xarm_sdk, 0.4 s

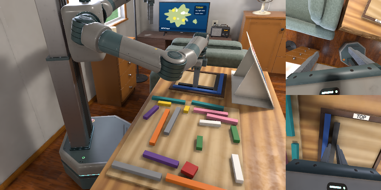R 632 -180 32, -1 0 -100, 44 90 0, 21. L 433 361 293, 0 0 -100, 0 -100 0, 128. Base. Camera 276 -1203 595, 5 86 -51, 100 -7 -3
right.set_servo_cartesian([631.9, -179.5, 31.9, -179.8, -0.2, 154.1])
right.set_gripper_position(140)
left.set_servo_cartesian([432.7, 360.6, 293.0, -180.0, 0.1, 0.1])
left.set_gripper_position(850)
base.move(0.0, 0.0, 0.0)

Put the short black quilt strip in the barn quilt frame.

right.set_servo_cartesian([632.7, -179.9, 31.0, -179.9, 0.2, 154.1])
right.set_gripper_position(240)
left.set_servo_cartesian([433.1, 360.4, 292.9, -179.9, 0.1, 0.0])
base.move(0.1, 0.0, 0.0)
